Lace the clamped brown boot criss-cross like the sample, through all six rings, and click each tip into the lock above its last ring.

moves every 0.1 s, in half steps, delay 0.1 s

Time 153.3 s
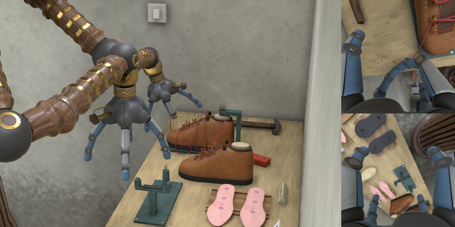C523 R466679596500600500498500600195t500390679i609500679m500609679r391500679e410622510 L502723775534594508521501402000t500508663i617500676m501492663r382500676e449628674

L515402497501520503500t500490492m499516487
L515400497500522500500t500489491m499518485r501500500e522466500
L516402495500522500500e525464504
L519402494500522500500e524466506
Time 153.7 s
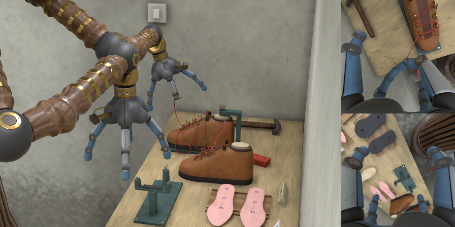C523 R467678597500600500498500600195t500390679i609500679m500609679r391500679e410622510 L506700774534594504505502400000t500508663i616500677m501492663r384500677e453621673

L518402496499522502500e524468506
L518402496501522503500e526466511
L518402496502524501500e526464511
L519402494500524500500
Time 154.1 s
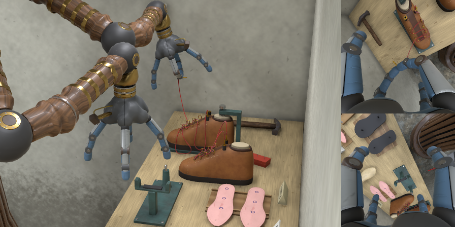C523 R467679597500600500498500600195t500390679i609500679m500609679r391500679e410622510 L510679772533594499488503401000t500508663i616500677m501492663r384500677e458613674

L516402495499522502500
L518402496499522502500
L518402496500522500500e534432513
L519402494500522500500e537404506
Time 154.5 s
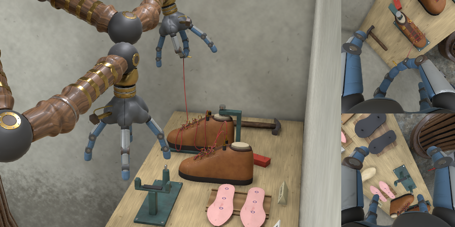C523 R466679597500600500498500600195t500390679i609500679m500609679r391500679e409622510 L514657770531595494470504405000t500508663i616500677m501492663r384500677e464603676

L519402494502522501500e535392507
L516402495501522503500m500518484e527408509
L516402495499522502500e521414511
L515410497500522500500e518398509
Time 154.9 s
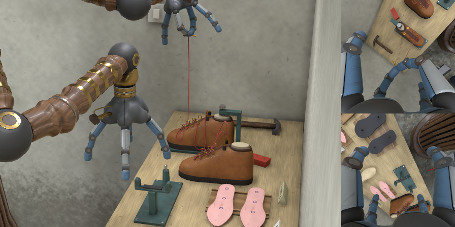C523 R466679596500600500498500600195t500390679i609500679m500609679r391500679e409622510 L519634768529595489454504411000t500508663i616500677m501492663r384500677e470581678

L513418498502522501500e512386506
L505430498502522501500e506400510
L500446500500520500500e502424513
L498470504500512500500e502458510
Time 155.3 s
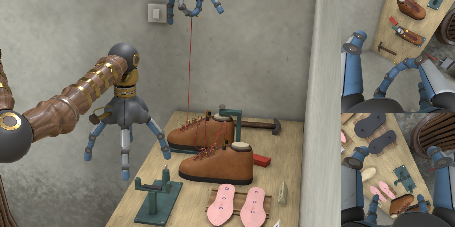C523 R467678596500600500498500600195t500390679i609500679m500609679r391500679e410622510 L521617767527595485440505420000t500508663i616500677m501492663r384500677e471559679

hold
Lt500491493m500517486
Lt500494495i499500501m500512490r501500501
Lt500495497m500510492
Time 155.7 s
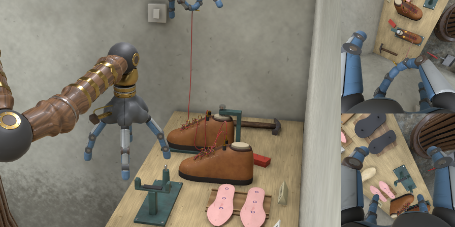C523 R467679597500600500498500600195t500390679i609500679m500609679r391500679e409622510 L521615767526595484437505423000t500508663i616500677m501492663r384500677e471557680

Li499500500r501500500
Lm499508493
L495500502t500495496
Li501500500m499509494r499500500
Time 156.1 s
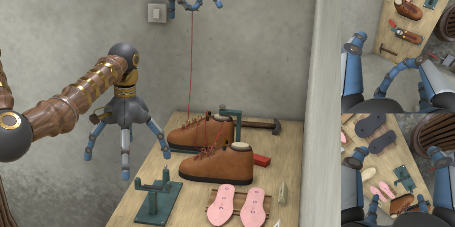C523 R466679596500600500498500600195t500390679i609500679m500609679r391500679e409622510 L521615767526595484437505422000t500508664i614500677m501492663r386500677e471557680

hold
hold
Lt500494495
hold
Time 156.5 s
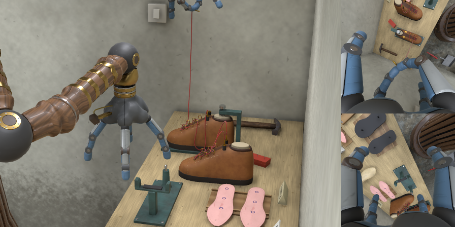C523 R467679597500600500498500600195t500390679i609500679m500609679r391500679e409622510 L521615767526595484437505422000t500508663i615500677m501492663r385500677e471557679

hold
hold
hold
hold
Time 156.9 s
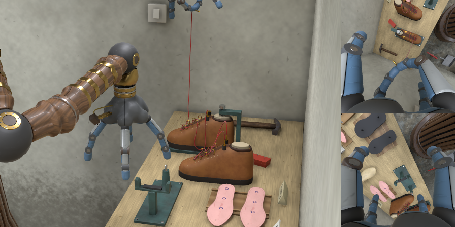C523 R466679597500600500498500600195t500390679i609500679m500609679r391500679e409622510 L521615767526595484437505422000t500508663i615500677m501492664r385500677e471557679

hold
hold
hold
L496544500504510497500
L495590497508522493500
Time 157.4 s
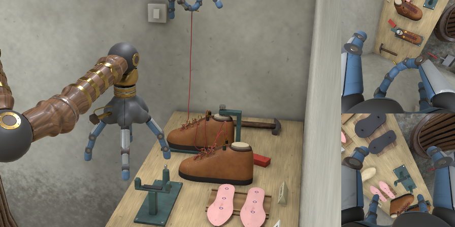C523 R466678596500600500498500600195t500390679i609500679m500609679r391500679e409622510 L521619767526595485435506425000t500508663i615500677m501492664r385500677e471560679

Re505500503 L496608495510526489500t500493494m499511491e494570486
L496606495510526489500t500492493m499513490e492566485
L494604495509526491500t500491492m499514488e490572488
L493602496509526491500t500489492m499516487e490570493
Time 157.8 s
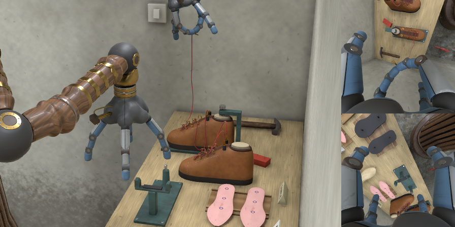C523 R467679596500600500498500600195t500390679i609500679m500609679r391500679e409622510 L521643765530594486421516440000t500508663i615500677m501492663r385500677e470576676

L493602496510526489500t500488490m499517485e487570491
L494604495510526489500m499518484e484572492
L496602495509524491500e482572495
L494602495509524491500e479576498
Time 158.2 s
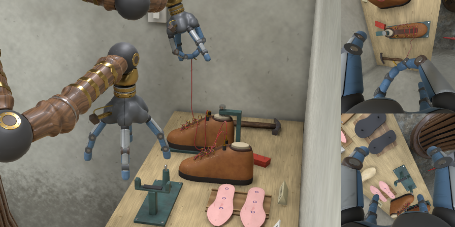C523 R466678596500600500498500600195t500390679i609500679m500609679r391500679e409622510 L520667764534593486413526459000t500508663i615500677m501492664r385500677e467591675

L492602489510526489500e475574496
L490598484510526489500e471570491
L486592470508524489500e466564482
L480588456506524488500
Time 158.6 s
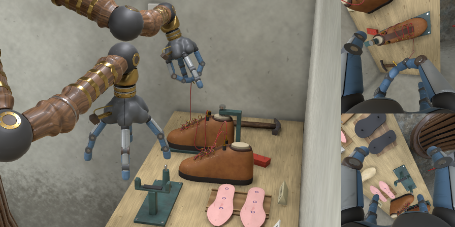C523 R467679597500600500498500600195t500390679i609500679m500609679r391500679e409622510 L519689759538591485409535479000t500508663i615500677m501492664r385500677e460607672

L479586446504524488500
L480582447504522488500e457552475
L486576454503518490500e465542481
L493566462501514494500e470536489
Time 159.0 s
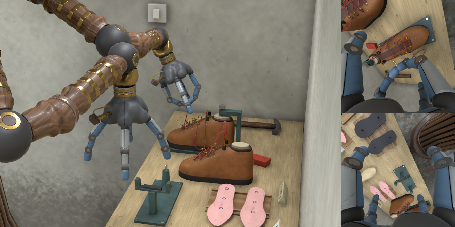C523 R466679596500600500498500600195t500390679i609500679m500609679r391500679e410622510 L515708747543589482410543496000t500508663i615500677m501492664r385500677e450619666

L503556472500508496500e480526499
L508544484
L506522492
L501504498t500489491m499516486
